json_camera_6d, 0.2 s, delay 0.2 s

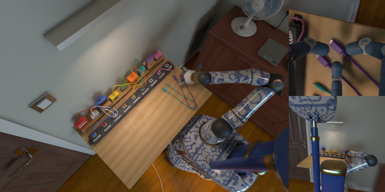R 267 -136 1174, -24 -15 96, 34 91 23, 30, tips 0 -22 133, 20 12 133, -21 12 133. Base. Camera 1052, 0 -39 -92
{"arm": {"position": [0.267, -0.136, 1.174], "rotation": [0.910, -0.379, 0.166, 0.338, 0.912, 0.232], "gripper": 0.030, "thumb": [0.000, -0.022, 0.133], "index": [0.020, 0.012, 0.133], "middle": [-0.021, 0.012, 0.133]}, "base": [0.000, 0.000, 0.000]}

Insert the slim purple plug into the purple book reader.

{"arm": {"position": [0.267, -0.130, 1.187], "rotation": [0.909, -0.383, 0.166, 0.341, 0.911, 0.233], "gripper": 0.017, "thumb": [0.000, -0.018, 0.133], "index": [0.013, 0.007, 0.133], "middle": [-0.013, 0.007, 0.133]}, "base": [0.000, 0.000, 0.000]}
